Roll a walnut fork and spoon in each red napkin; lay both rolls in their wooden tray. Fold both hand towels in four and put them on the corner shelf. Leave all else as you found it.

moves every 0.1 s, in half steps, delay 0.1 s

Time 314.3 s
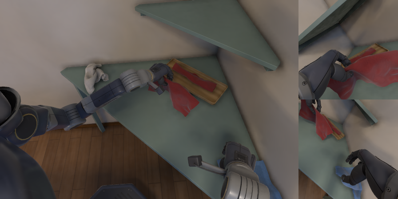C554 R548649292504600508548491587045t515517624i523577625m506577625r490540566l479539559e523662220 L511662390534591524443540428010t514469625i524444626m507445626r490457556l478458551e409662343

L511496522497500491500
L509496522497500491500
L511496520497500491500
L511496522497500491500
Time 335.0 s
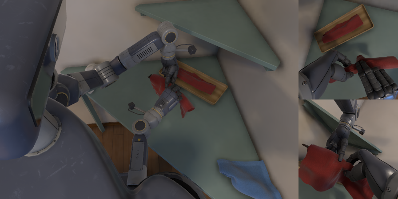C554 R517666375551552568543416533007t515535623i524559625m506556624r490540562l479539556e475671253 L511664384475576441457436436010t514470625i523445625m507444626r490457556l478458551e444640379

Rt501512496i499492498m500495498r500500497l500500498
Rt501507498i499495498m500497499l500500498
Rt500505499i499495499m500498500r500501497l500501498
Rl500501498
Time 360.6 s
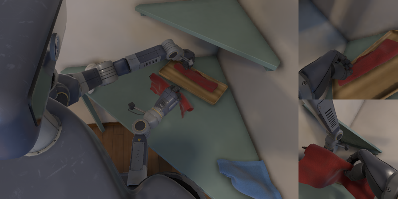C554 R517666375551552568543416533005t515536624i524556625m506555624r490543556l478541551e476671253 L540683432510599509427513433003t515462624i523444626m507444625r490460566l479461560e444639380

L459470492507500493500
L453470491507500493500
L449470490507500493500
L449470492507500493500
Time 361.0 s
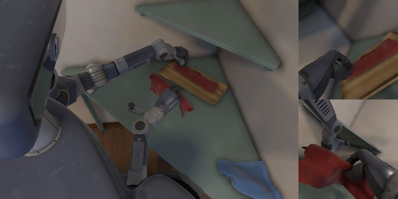C554 R517666375551552568543416533005t515536624i524556625m506555624r490543556l478541551e476671253 L531677431515598515428521433004t515463625i523444626m507444625r490460566l479461560e432644380

L446470494505500495500t500506500i501494500m500494500
R500498498498500502500 L444468495503498496500t500513500i501487500m500487500
R500496498497500504500 L442464497500496498500
R502494500497500506500 L435460500500496500500e456500497
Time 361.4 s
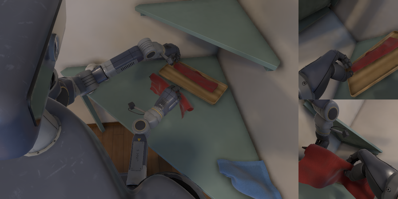C554 R517666375551553568543416534005t515536624i524556625m506555624r490543556l478541551e475671253 L519670430519596518430526433019t515470625i524436626m507436625r490460566l479461560e421649377

R502494500495500505500 L429460501500494502500e454498497
R504494501495500503500 L427460503500494502500e454500495
R504496503495500505500 L425462500500494500500e455502491
R506496503493500507500 L425466502500494500500
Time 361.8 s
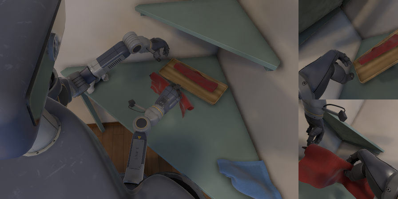C554 R518666376549557566546419536005t515536624i524556625m506555624r490543556l478541551e471669255 L503661431518596519433526431029t515475624i524431626m507431625r490460566l479461560e411649376

R506494503491500509500 L425470500498496502500
R506494503488500510500 L428476497500496502500
R503494505488500510500 L430482495500494502500t500505500i500495500m500495500
R505492507491500509500 L434488494498496502500t500510500i500490500m500489500
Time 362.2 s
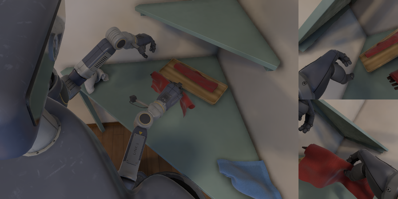C554 R519665377545566561552426543005t515536624i524556625m506555624r490543556l478541551e462664259 L487656431517596520436526428029t515475624i524431626m507431625r490460566l479461560e401651372

R507494507491500509500 L436490492495496503500
R507494509488500510500 L439492490495496503500
R507492509488500510500 L439492490495496503500e466498483
R507492509491500509500 L439494488495496503500
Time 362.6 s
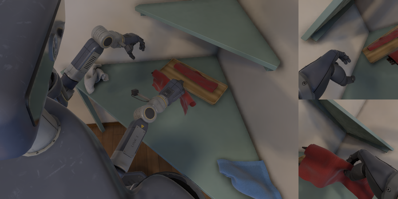C554 R520664380539574555557434549005t515536624i524556625m506555624r490543556l478541551e451655268 L472654430515597518438523425049t515485625i524421626m507420625r490460566l479461560e394653367

R509494509491500509500 L439494486495496505500
R508494513488500510500e494474540 L441494487495496505500
R508492513488500510500e502482537 L441494487495496503500
R508494513489500508500e507486535 L442496483495498503500
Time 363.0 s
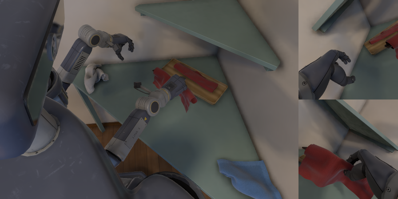C554 R521663383534581548562442554005t515536624i524556625m506555624r490543556l478541551e447646277 L459653428512598515440519423050t515485624i524421626m507420625r490460566l479461560e388653362

R508492515491500509500e509488536 L442496483495496503500
R508492515490500511500e513490536 L442496481495496503500
R508494513491498509500e513490532 L452498482497498504500
R505496507e507492519 L473498490
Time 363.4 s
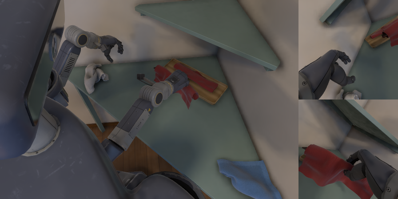C554 R523662386528587541566452558005t515536624i524556625m506555624r490543556l478541551e448644284 L446653424509599512441515421050t515485624i524421626m507420625r490460566l479461560e383654356

R502498500500500502500e503498507 L493498495
hold
R501498496
hold
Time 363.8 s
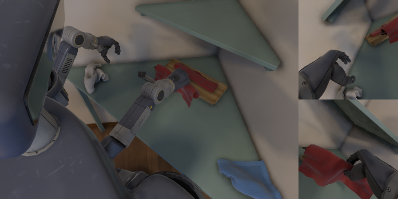C554 R523662387526588540566453559005t515536624i524556625m506555624r490543556l478541551e449643287 L444652423509599512441515421050t515485624i524421626m507420625r490460566l479461560e381654354

hold
hold
hold
hold
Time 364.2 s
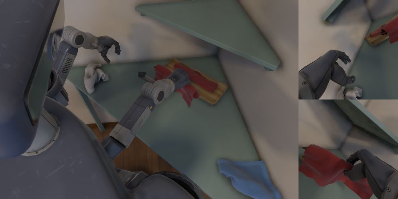C554 R523662387526588540566453559005t515536624i524556625m506555624r490543556l478541551e449643287 L444653423509599512441514421050t515485624i524421626m507420625r490460566l479461560e381654354

Re504504501
Re521526495
Re538548488
Re549554487
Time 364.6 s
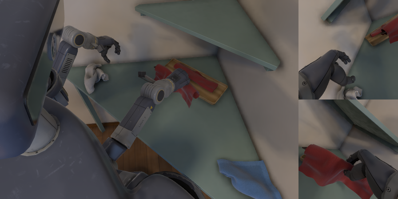C554 R523662387526588540566453559005t515536624i524556625m506555624r490543556l478541551e451645286 L444653424509599512441514421050t515485624i524421626m507420625r490460566l479461560e381654354

Re550548490
Re552544490
Re554538492
R500498498e554534494
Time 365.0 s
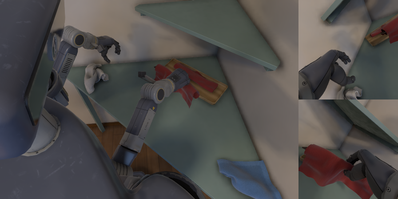C554 R523662387526588540566453559005t515536624i524556625m506555624r490543556l478541551e462656283 L444652423509599512441514421050t515485624i524421626m507420625r490460566l479461560e381654354

Re551528496
Re549524498
Re539518498
hold
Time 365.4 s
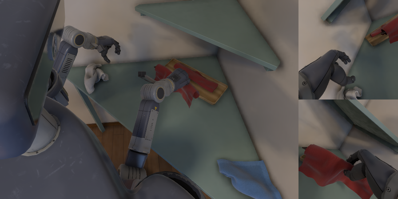C554 R523662387526588540566453559005t515536624i524556625m506555624r490543556l478541551e473663282 L444653424509599512441514421050t515485624i524421626m507420625r490460566l479461560e381654354

hold
R499498496
hold
hold
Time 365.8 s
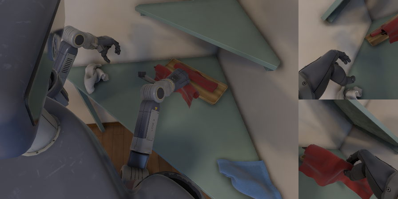C554 R523662387526588540566453559005t515536624i524556625m506555624r490543556l478541551e476664281 L444653424509599512441514421050t515485624i524421626m507420625r490460566l479461560e381654354

hold
R500498498
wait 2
R501498496 L501498496
R503498494 L503498494 B500502500
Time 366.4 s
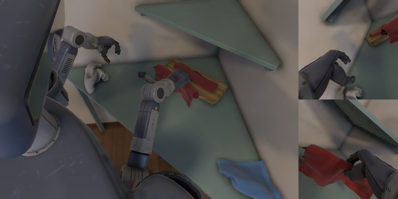C554 R523662387526588540566453559005t515536624i524556625m506555624r490543556l478541551e475664281 L444653424509599512441514421050t515485624i524421626m507420625r490460566l479461560e381654354

R506500491 L506498491 B501504500
R506500491 L506498489 B501505500
R506498489 L508500489 B501506500
R510498485 L510498485 B501507500
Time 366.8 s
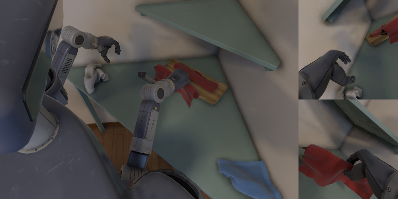C554 R523662387526588540566453559005t515536624i524556625m506555624r490543556l478541551e475665282 L444652423509599512441515420050t515485624i524421626m507420625r490460566l479461560e381655355

R511498483 L511498483 B501508500
R513498484 L513498482 B502510500
R513498482 L513498480 B502511500
R515500480 L513500482 B502512500
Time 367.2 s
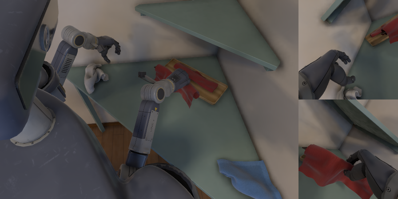C554 R523662387526588541566453559005t515536624i524556625m506555624r490543556l478541551e473666283 L444652423509599512441515421050t515485624i524421626m507420625r490460566l479461560e380655358

R516498478e514508488 L516498478 B502512500
R518498475 L518498475500498500500 B502513500
R520498475 L518498475 B502514500
R518500475 L518498475 B502515499
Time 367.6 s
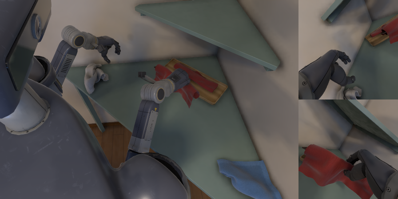C554 R523662387526588540566453559005t515536624i524556625m506555624r490543556l478541551e472667284 L444653423508599512442514420050t515485624i524421626m507420625r490460566l479461560e378657361

R518498475 L520498475e503498507 B503516499
R520498475 L520500475 B503516500
R522498475 L520498473 B503516500
R523498471 L521498471 B503516500
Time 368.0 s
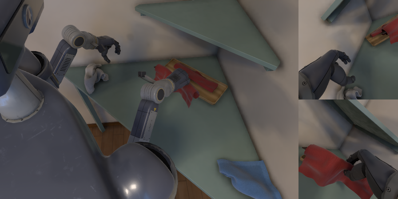C554 R523662387526588540566453559005t515536624i524556625m506555624r490543556l478541551e470669286 L444653424508599512442514420050t515485624i524421626m507420625r490460566l479461560e374657367

R521498469500500500500 L521498471 B503516500
R520500473 L520498473 B502516500
R520500473 L520498473 B502516500
R520498473 L520498473 B503516500
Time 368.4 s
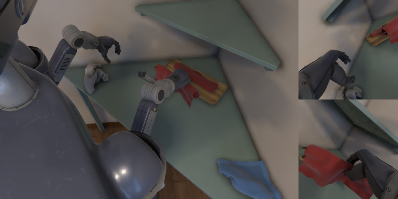C554 R523662387526588540566453559005t515536624i524556625m506555624r490543556l478541551e468671288 L444652423508599512442514420050t515485624i524421626m507420625r490460566l479461560e372658373

R518498475 L520498473 B503516500
R520500475 L520500475 B502516500
R520500475 L518500475 B502515500
R516498474 L516498474e506496511 B502514500
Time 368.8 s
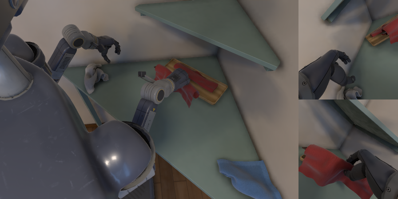C554 R523662387526588540566453559005t515536624i524556625m506555624r490543556l478541551e465672290 L444653424508599512442514420050t515485624i524421626m507420625r490460566l479461560e370659380

R516498476 L516498476e506494513 B502513500
R518498478 L516498478e508496511 B502512499
R515498480 L515498480e511498508 B502511499
R513500482 L513498482 B502510500
